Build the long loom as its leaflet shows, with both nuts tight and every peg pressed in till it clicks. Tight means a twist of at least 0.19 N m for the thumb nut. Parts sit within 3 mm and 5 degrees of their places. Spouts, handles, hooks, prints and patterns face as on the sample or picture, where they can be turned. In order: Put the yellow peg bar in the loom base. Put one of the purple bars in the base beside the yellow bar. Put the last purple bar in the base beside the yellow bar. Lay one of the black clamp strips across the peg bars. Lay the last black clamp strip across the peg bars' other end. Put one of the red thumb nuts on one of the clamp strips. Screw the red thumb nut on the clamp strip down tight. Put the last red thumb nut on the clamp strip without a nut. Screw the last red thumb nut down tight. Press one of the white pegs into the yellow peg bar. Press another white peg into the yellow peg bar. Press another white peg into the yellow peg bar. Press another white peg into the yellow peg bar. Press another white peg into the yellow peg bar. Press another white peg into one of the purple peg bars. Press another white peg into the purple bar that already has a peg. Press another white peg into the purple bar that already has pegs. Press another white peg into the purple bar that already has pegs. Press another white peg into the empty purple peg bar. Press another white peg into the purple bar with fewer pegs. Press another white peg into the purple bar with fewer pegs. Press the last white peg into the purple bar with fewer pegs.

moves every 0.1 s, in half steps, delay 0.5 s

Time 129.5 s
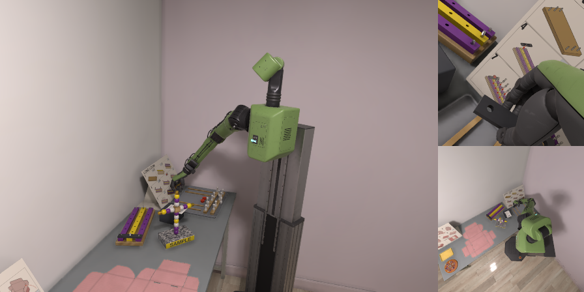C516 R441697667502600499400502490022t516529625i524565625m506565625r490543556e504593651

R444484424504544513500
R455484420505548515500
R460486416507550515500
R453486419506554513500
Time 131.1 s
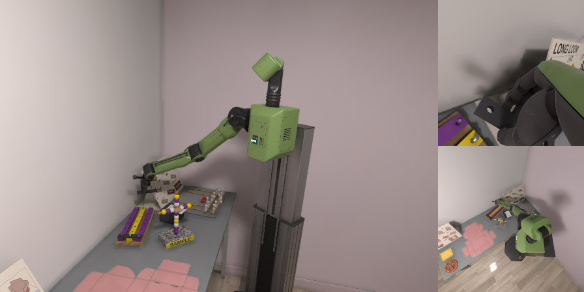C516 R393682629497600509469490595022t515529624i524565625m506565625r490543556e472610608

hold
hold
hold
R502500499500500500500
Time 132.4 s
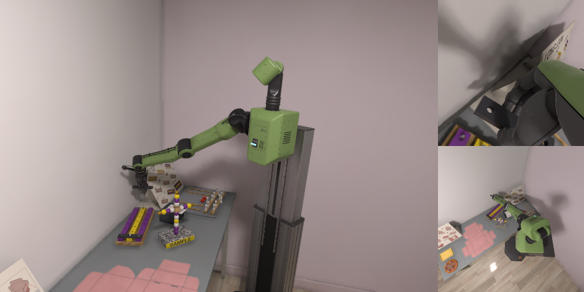C516 R388678630498600501494499600022t515529625i524565625m506565625r490543556e460602599

R498542501e500542500
R498544501e500544500
R499546498e500544500
R500542500e500544500
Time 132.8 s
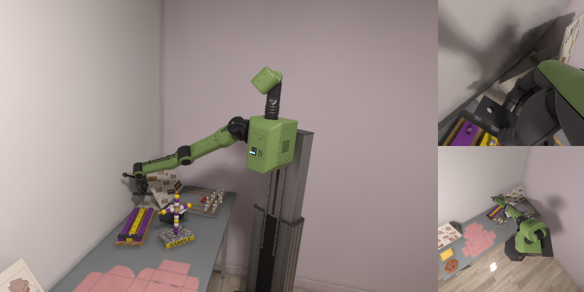C516 R388689630498600500494500600022t515529624i524565625m506565625r490543556e460612599

R500534500e501542502
R498522501e499532503
hold
hold
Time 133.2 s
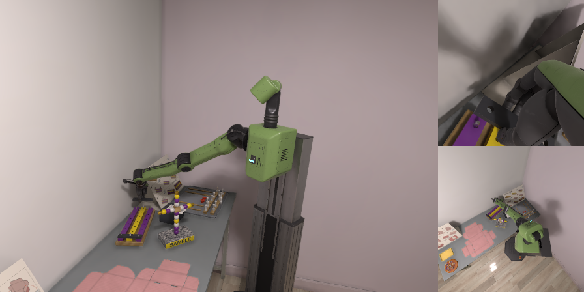C516 R387699630498600500494500600022t515529625i524565625m506565625r490543556e460622599

hold
hold
hold
R503504501497502499500
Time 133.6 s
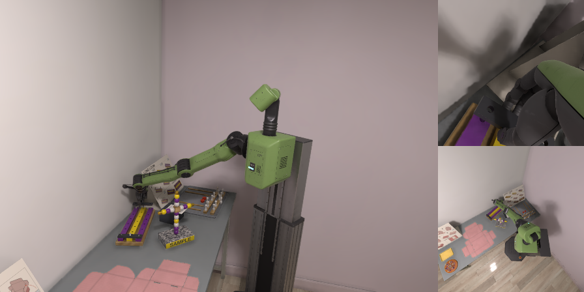C516 R387706630499600501494499600022t515529625i524565625m506565625r490543556e460631599

R504506501
R503506501496504499500
R503506503493504498500
R501508504491502499500
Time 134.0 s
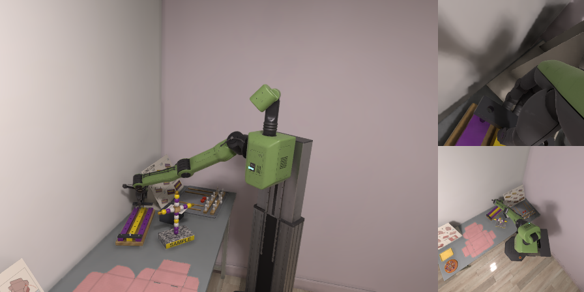C516 R387705630498600501494499600022t515529624i524565625m506565625r490543556e460631599

R503512501489500499500
hold
R502502499498500501500
hold
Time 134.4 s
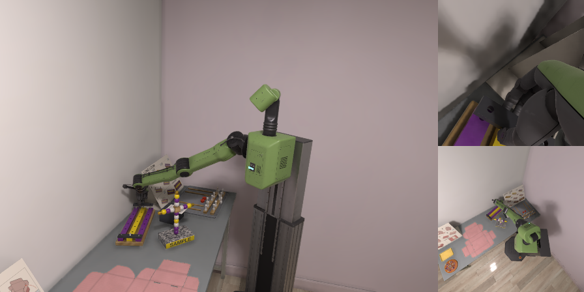C516 R388707631499600498497502600022t515529625i524565625m506565625r490543556e458630598

hold
hold
R501508497e500506500
R502518499e499516498
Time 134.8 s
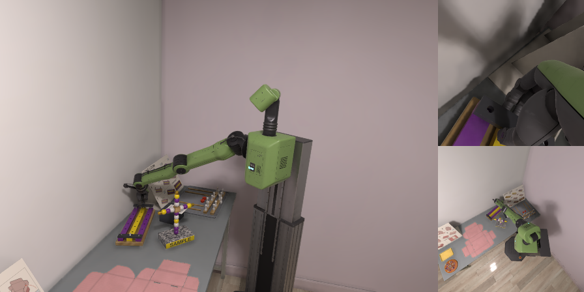C516 R388708631500600492497508600022t515529624i524565625m506565625r490543556e455624595

R500520500e500520500
R500512500t502512497i498492498m500496499
R501504497
hold
hold
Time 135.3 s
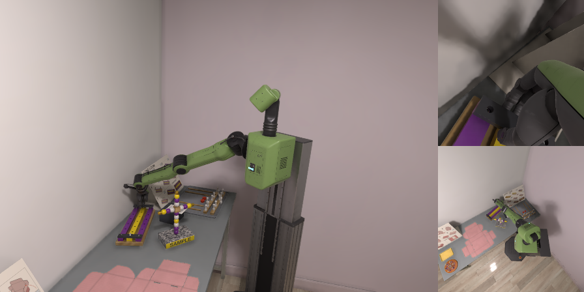C516 R388710631499600492497508600022t515529624i524565625m506566625r490543556e455625595

R501504497497500499500t501510498i499494499m500497500
R501502497496500499500t500504499i500498499m500499500
Rt500499500i500501500m500501500
Rt500498500i500502500m500502500
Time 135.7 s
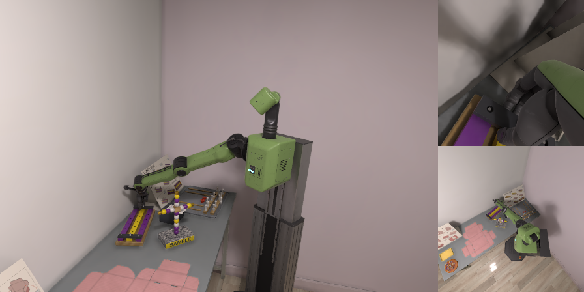C516 R388711631499600492497508600021t516529625i523565625m506565624r490543556e455627595

Rt500497500i500503500m500503500
Rt500497500i500503500m500504501
Rt500497500
Rm500504501
Rm500504501
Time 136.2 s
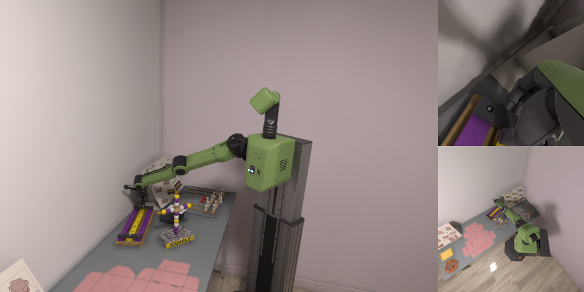C516 R388711631500600490497510599023t515528625i524566625m506566624r490543556e454626595

Rm500504501
Rm500499500r500499504
R500500500r500499505
Rr500499505
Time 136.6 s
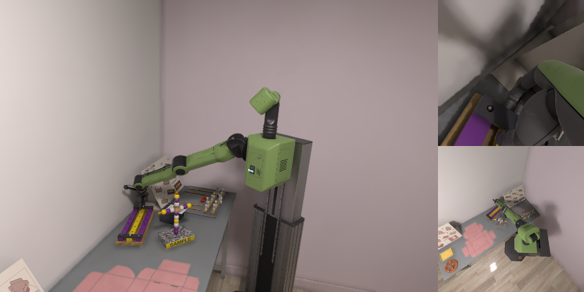C516 R388711630500600490497510599029t515524625i524569626m506567624r490543556e454626594

Rm500500501r500499505
Rr500499505
R500498500
R500490500e500492500
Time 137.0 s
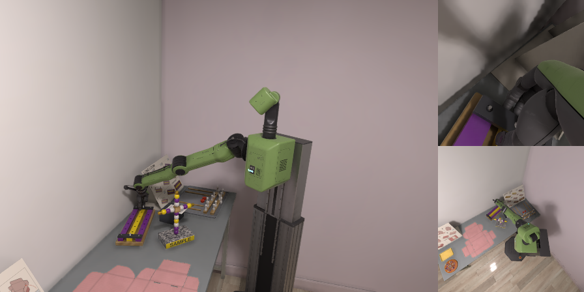C516 R388712630500600490497510599032t515524625i524570626m506571625r490543556e454626594

R500476500e500476500
R500462500e500462500
R502450499r500499501e498454501
R502444499e498452501
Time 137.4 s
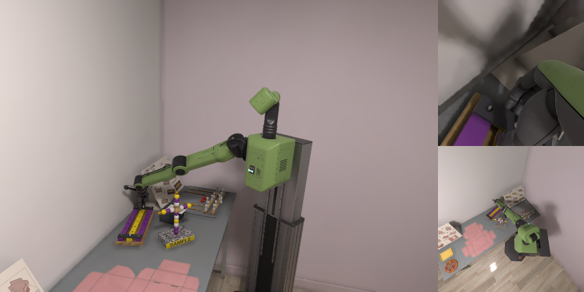C516 R388712630500600490497510599031t515524625i524570626m506570625r490541563e454626594

R502450499e498454501
R504454499e500456500
R504454499e500456500
R502456499e500456500
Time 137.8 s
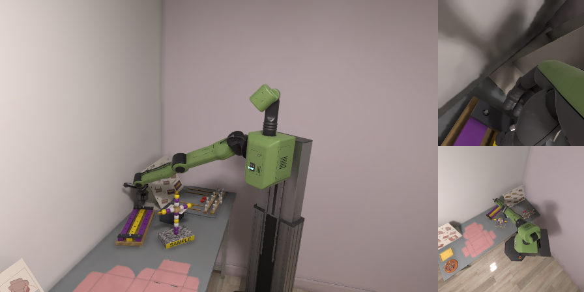C516 R388707631500600490497510599031t515524625i524570626m506570626r490541565e454621594

R502462499e501460497
R504478499e501472497
hold
hold
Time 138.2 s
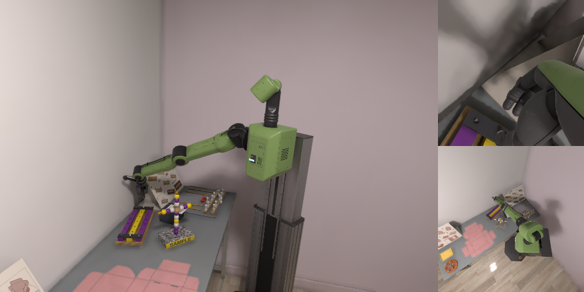C516 R388695631501600490497510599031t515524625i524570626m506570626r490540566e453611595

hold
hold
hold
R495504497503494503500t500501500
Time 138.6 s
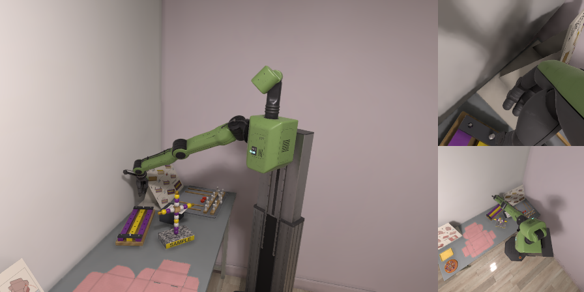C516 R388688631500600490497510599031t515524625i524570626m506570626r490540566e454602594

R491514492508488504500
R488524483513480506500
R491528478514472510500
R498524480513472513500
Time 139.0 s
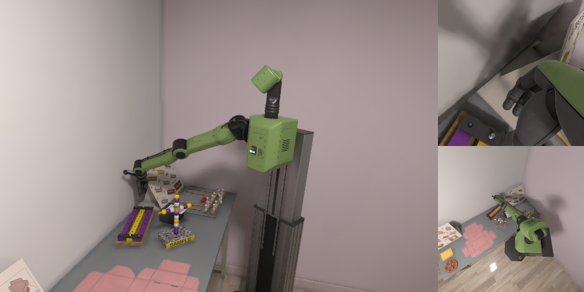C516 R388688631500600490497510599031t515524625i524570626m506570626r490540566e454602594

R501516485510476511500
R505512484506478511500
R512510477506476511500
R524508469505468515500
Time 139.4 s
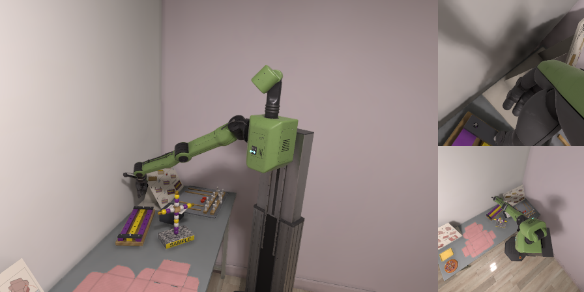C516 R386691629497600495488504599030t515524625i524570626m506570626r490540566e458609596

R535502466504458518500
R551492463500452519500
R562480459497448518500
R571472452494444513500
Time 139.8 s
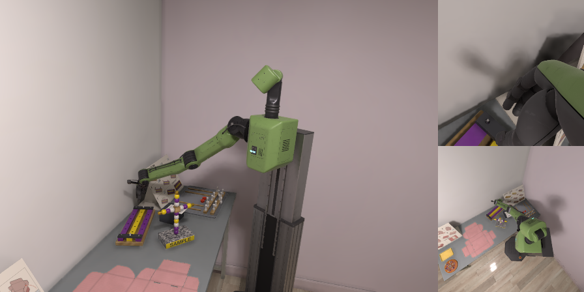C516 R386695625489599502469495595030t515525625i524570626m506570626r490540566e469621604

R574462449492444507500
R577458446490446501500
R574456443490448495500
R569460440490452489500
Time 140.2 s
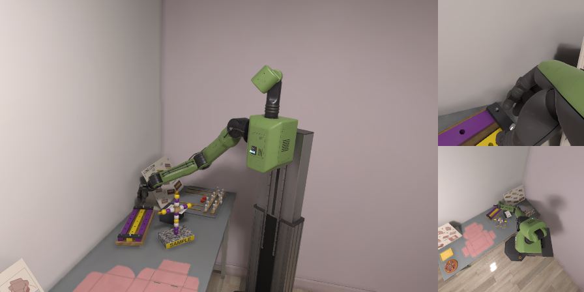C516 R392695619479598501447487584030t515525625i524570626m506570626r490540566e485625622

R561464436493456483500
R549474442494464483500
R532484456498476486500
R515490476499488492500e465460484
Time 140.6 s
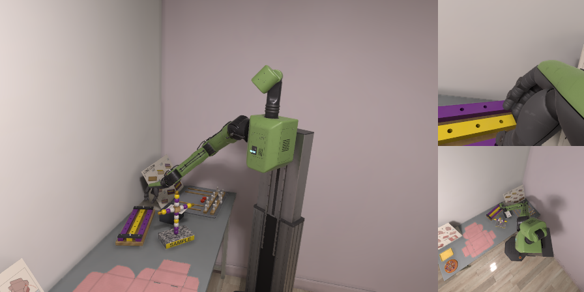C516 R410686607474595484416486553030t515525625i524570626m506570626r490540566e493608644

R504494492499494498500e489486493
Re499496498
hold
hold
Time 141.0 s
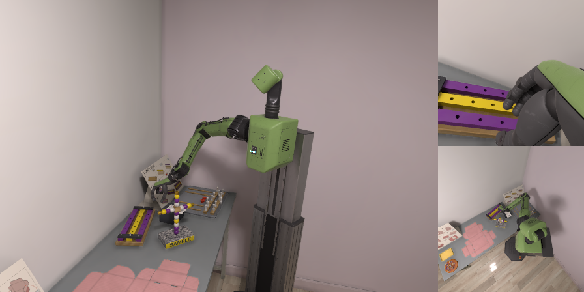C516 R424679594491596473403497524030t515525625i524570626m506570626r490540566e481584647

hold
R499500498 B500500499
B500500493
B500500482
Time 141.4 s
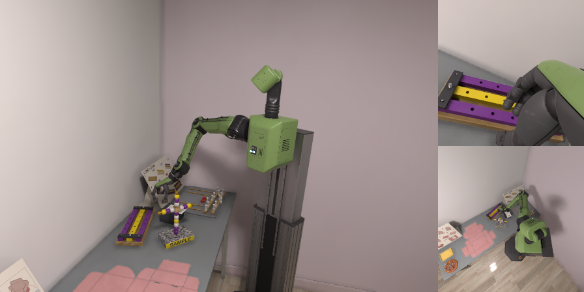C516 R426678591496596473402501517030t515525625i524570626m506570626r490540566e477579645

B500500469
R501500502 B500500458
R501500502500502500500 B500500448
R501500502 B500500439
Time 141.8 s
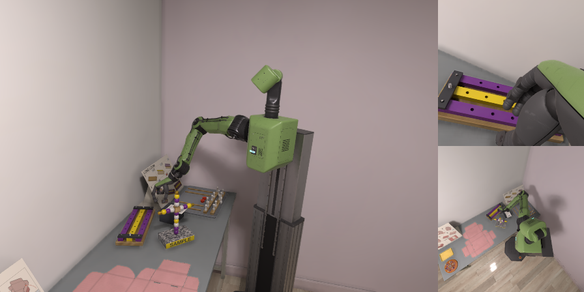C516 R426678591496596472402501517030t515525625i524570626m506570626r490540566e477579646

B500500433
B500500428
R500500500 B500500425
B500500424
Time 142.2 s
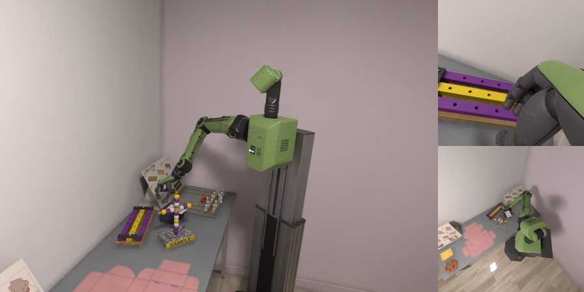C516 R429678603493596473403500526030t515525625i524570626m506570626r490540566e485579653

B500500424
B500500427
B500500431
B500500438
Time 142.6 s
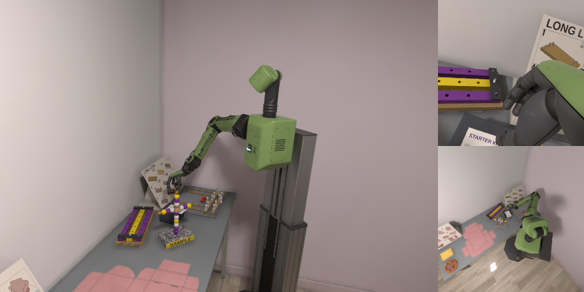C516 R441678631488596475411500545030t515525625i524570626m506570626r490540566e505579669

B500500447
B500500457
B500500467
B500500478
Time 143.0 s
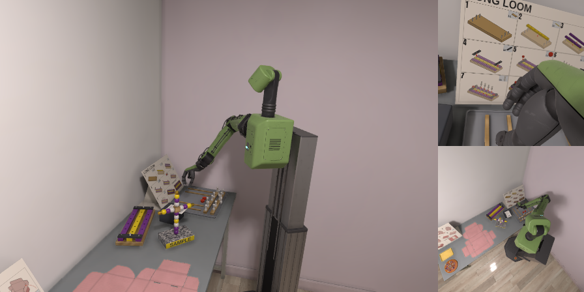C516 R461678659482596478424500565030t515525625i524570626m506570626r490540566e532580681

R499500497 B500500490
R498498496
hold
R498500499
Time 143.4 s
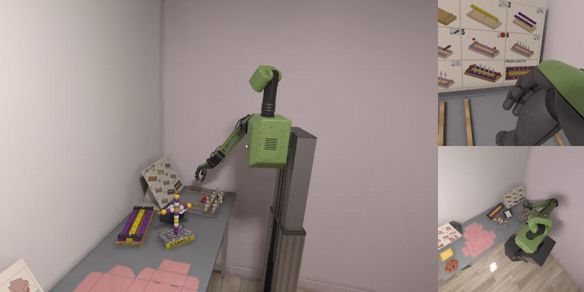C516 R479678676479596482436500576030t515525625i524570626m506570626r490540566e553580685

hold
hold
hold
Rt500497500i500503501m500497498
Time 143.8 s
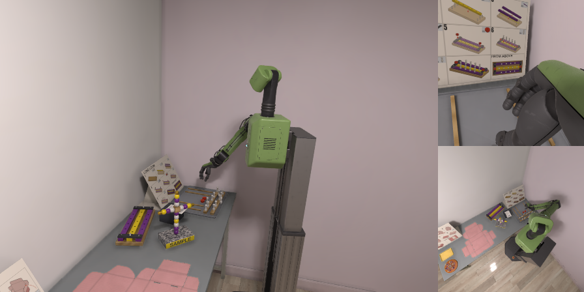C516 R484678679478596483439500579030t515525625i524570626m506570626r490540566e558580686

Rt499488501i498514502m499485489
Rt499475501i496527501m499476472
Rt500469499i493530498m500477461
Rt500474497i494522496m501488464
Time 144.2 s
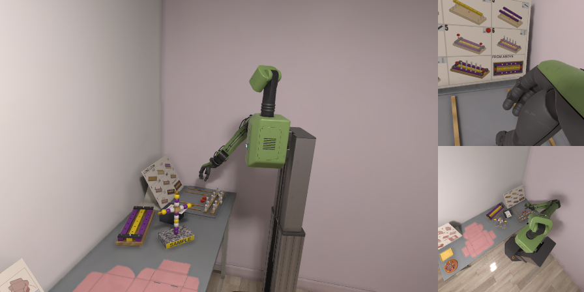C516 R483678679478596483439500579030t515525625i524570626m506570626r490540566e558580686

Ri495510497
Rt500494498m501499491
Rm500501495
Rt501502501i500498501
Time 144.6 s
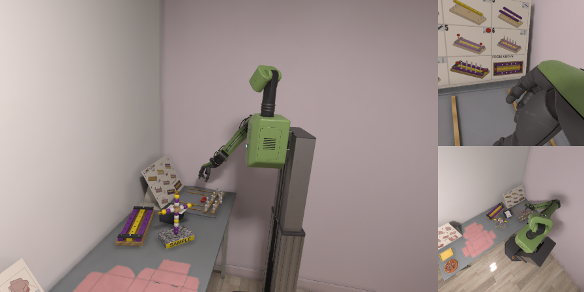C516 R483678679478596483439500579047t514508626i521590628m505550606r490540566e558580686

R502500501504502500500t500510501i500490501
R505500503509506501500t500517502i500488501
R510500503516510500500i500488500
R511504502523516497500t500512500i500489500
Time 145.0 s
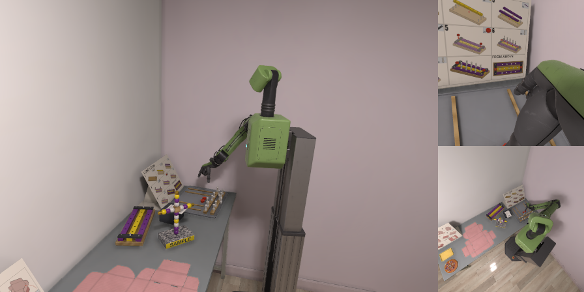C516 R483678679478596483439500579070t515488623i515604624m506542577r490540566e558580686

R505508499527522490500t500510500i500489500
R496508495525526482500t500511500i500488500
R488504493519530472500t500511500i500489500
R482498494514530464500t500509500i500495500
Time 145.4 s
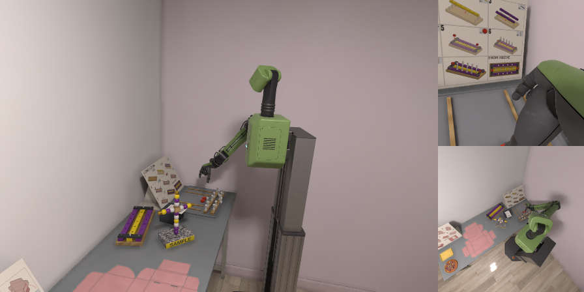C516 R484678680477597488441496581053t515500625i515593626m506544574r490540566e560582685

R482494494506526462500t500498500
R486490496499522462500t500502499i500494499m500500499r500500499
R492488498498516468500t500503500i500497500m501500500r500501500
R497488498496510479500t500505499i500496499
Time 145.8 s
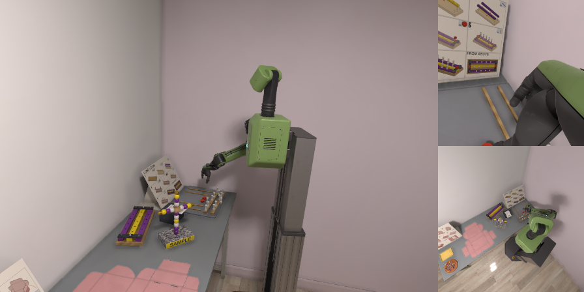C516 R485680680487599509455486588033t515513625i515579626m506544574r490540566e571607674

R500492500499506490500t500501500i500501500m500500501
Rt500501500
R502500501r500499500
R500500500500500500500
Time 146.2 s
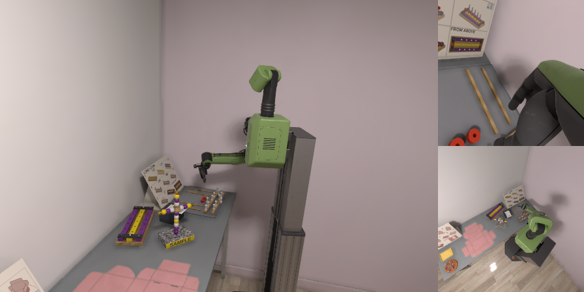C516 R482678679517598511469494595026t515517624i515573625m506544574r490540566e558627660

R500500500
R500506500
R500516500e500516500
R501530498e499534502
R500542500e500544500
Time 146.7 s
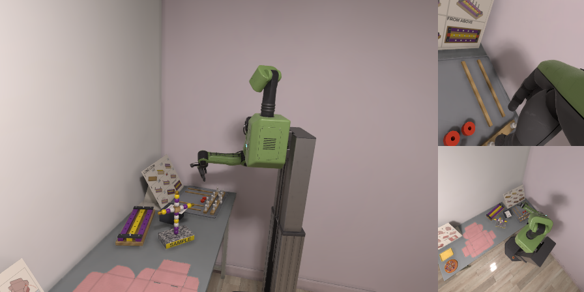C516 R483677679524597509473497596022t515521624i515573625m506544575r490540566e552630658

R498550499e499546497
R498552499e499546497
R498550499e499546497
R500546500e501544498
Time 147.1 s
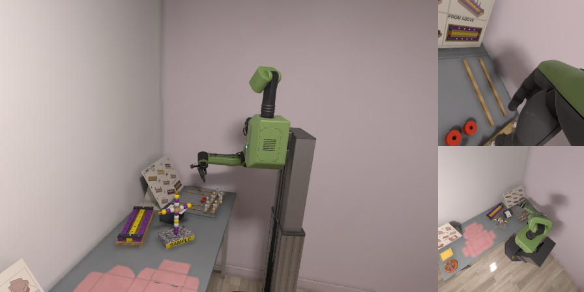C516 R483680679524597509473497596022t515521624i515573625m506544575r490540566e552631658

R501546498e500544500
R501542498e500544500
R498544499e498544499
R498544499e498544499
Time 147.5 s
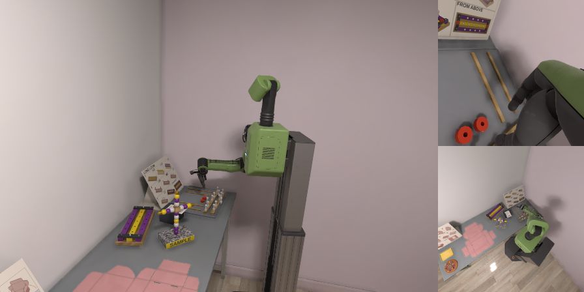C516 R483691679524597509473498596022t515521624i515573625m506544575r490540566e553641657

R499544497e498544499
R501540498e500542500
R500532500e498540503
R500520500e497526501
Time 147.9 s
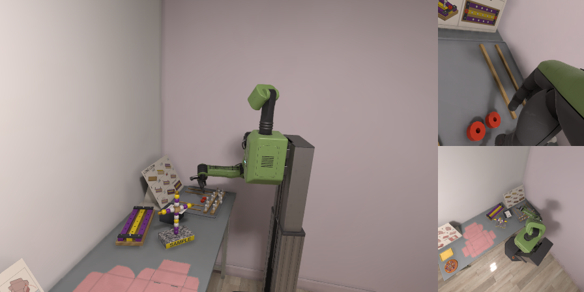C516 R483701679524597509473498596022t515521624i515573625m506544575r490540566e553651657

R498506499
hold
hold
hold
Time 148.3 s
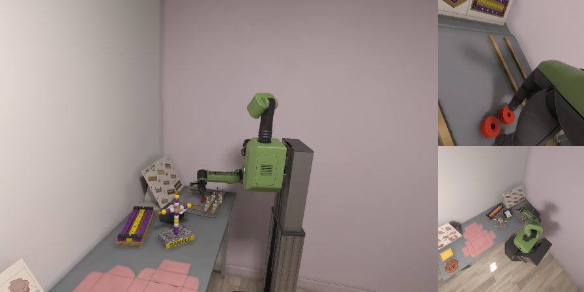C516 R483710679524597509473498596022t515521624i515573625m506544575r490540566e553661658

R503516502498498499500
R504528505498494499500
R503532502497490498500
R502528501497488498500t500504500i500497500
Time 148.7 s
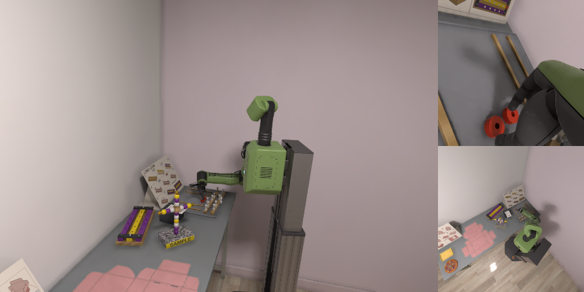C516 R482711679524597509473497596022t515521624i515573625m506544575r490540566e552665658

R500518500t500505500i500496500
R498510499499496502500t500505500
Rt500504500i500496500
Rt500504500i500496500
